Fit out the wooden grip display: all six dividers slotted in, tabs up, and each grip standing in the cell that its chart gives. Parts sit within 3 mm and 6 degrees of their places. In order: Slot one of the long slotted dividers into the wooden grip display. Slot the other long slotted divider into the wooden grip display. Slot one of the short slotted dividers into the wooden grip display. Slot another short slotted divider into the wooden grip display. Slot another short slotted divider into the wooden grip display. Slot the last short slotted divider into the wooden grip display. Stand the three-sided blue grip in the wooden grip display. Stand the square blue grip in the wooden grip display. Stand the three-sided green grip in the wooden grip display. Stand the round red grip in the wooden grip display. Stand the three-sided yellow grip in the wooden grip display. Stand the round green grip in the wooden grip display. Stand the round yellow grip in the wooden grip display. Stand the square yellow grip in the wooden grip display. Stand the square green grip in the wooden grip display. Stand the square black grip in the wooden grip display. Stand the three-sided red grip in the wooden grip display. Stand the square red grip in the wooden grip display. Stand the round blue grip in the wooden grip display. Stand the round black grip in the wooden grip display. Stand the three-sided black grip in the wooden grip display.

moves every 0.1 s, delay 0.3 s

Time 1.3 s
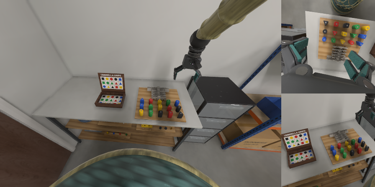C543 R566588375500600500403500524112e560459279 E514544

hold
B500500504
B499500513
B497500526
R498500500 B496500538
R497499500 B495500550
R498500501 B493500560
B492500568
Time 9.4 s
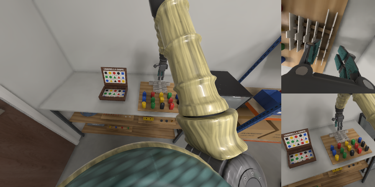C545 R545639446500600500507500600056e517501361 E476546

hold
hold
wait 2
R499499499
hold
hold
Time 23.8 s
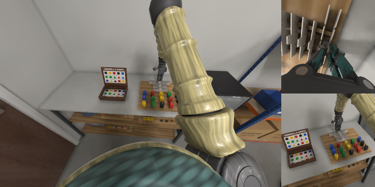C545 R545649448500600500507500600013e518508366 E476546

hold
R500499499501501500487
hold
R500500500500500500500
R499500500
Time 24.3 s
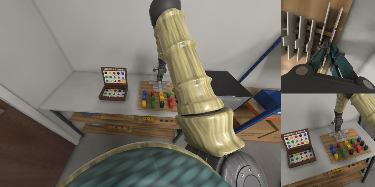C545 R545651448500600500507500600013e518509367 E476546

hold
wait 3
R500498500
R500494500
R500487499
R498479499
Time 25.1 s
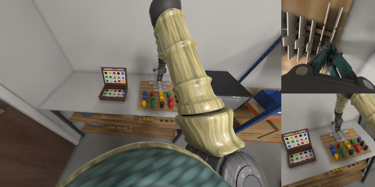C545 R545651448500600500508500600002e518509367 E476546

R493471495
R486467490
R474470483
R463477477
R456485473
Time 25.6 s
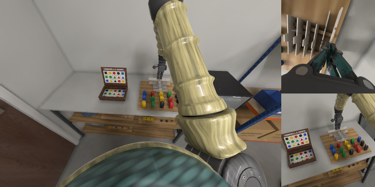C545 R543641447500600500508500600002e517504363 E476546

R454492471
R453497471
R453499472
R452500473
R451500475
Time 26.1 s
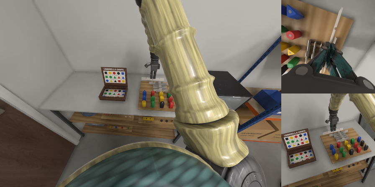C545 R522632434500600501508499600002e503493350 E476546

R451499477
R449499479
R448500482e485496484
R448500485e497493490
R448499488e500495494
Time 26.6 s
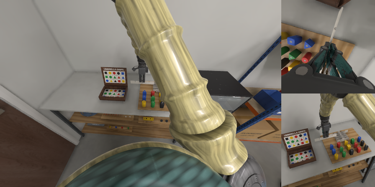C545 R497632420500600500508500600002e487489337 E476546

R447500491e501497497
R445500494500500501500e498501500
R445499497e496504502
R446499499e495507504
R448500499e494509504
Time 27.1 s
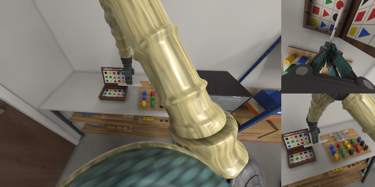C545 R468632413501600500508500600002e481488331 E476546

R451501499e495510506
R456502500e494511506
R467505500e496510508
R477507500e500509509
R488508500e501507508
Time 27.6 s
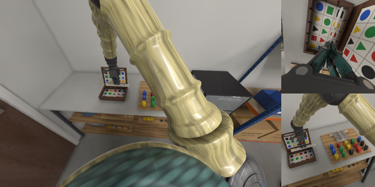C545 R440632412500600500508500600002e477492332 E476546

R495508500
R499506500
R500504499
hold
hold
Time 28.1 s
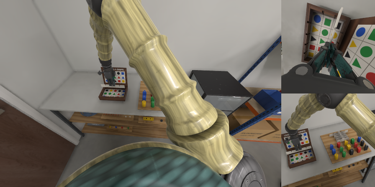C545 R431636412500600500508500600002e476497336 E476546

R500500500
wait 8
R501503499
R502506498
R503508497
R502509498
R501511499
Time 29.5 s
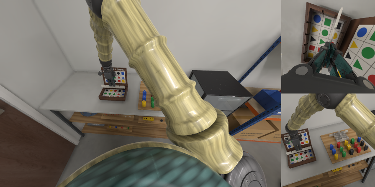C545 R432638412500600500507500600002e475498337 E476546

R500511499
R500511499
R500510500
R500511500500500501500
R500511500
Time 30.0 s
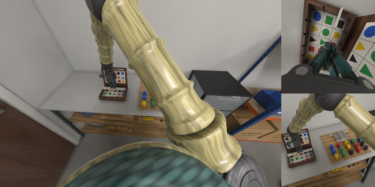C545 R433643411500600500507500600002e475500338 E476546

R500511500
R500510500
R500508499
R500506499
R500504500
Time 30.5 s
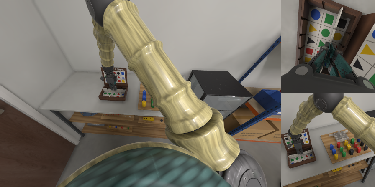C545 R433649411499600500507500600002e474503340 E476546

hold
hold
R500503500500500500510
R500503499500500500507
hold
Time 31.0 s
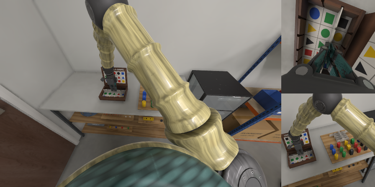C545 R433651412500600500507500600002e473505341 E476546

hold
hold
hold
hold
hold
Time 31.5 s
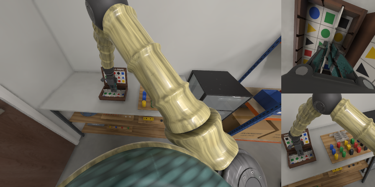C545 R433652411500600500507500600013e473505341 E476546

hold
R500497500
R500494500
R500487500
R502481500
R511476500e513482495
R523475500500500500531e521477496
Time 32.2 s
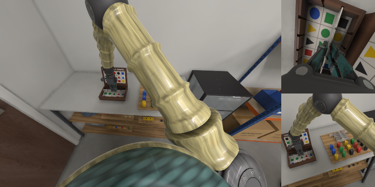C545 R433651411500600500507500600013e473504341 E476546

R537480500
R548487500
R554493501
R556497502
R557499502
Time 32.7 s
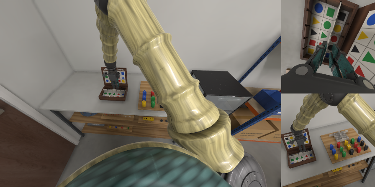C545 R442640412499600500507500600027e481495338 E476546

R557500503e536489510
R557499506e537491511
R557500509e536494511
R556501511e534497511
R555500514e534499511
